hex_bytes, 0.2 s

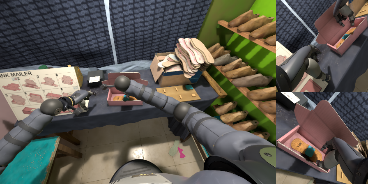R -65 530 435, 12 99 0, -3 0 100, 25, tips 15 19 124, 16 75 126, 6 43 74, -10 40 66, -21 39 60. L -293 531 368, 9 96 25, -31 27 -91, 61, tips 15 5 124, 15 -99 126, 6 -44 75, -10 -40 66, -21 -39 59. Base. Head -10 50. Camera 1377, 0 77 64, 100 0 0

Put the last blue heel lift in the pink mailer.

5DA7C084D7F573079C7BA8007A580080085D8018008008008008008008008008008008008008008008005D5800800800800800800800800800800800800800800800800800800800800
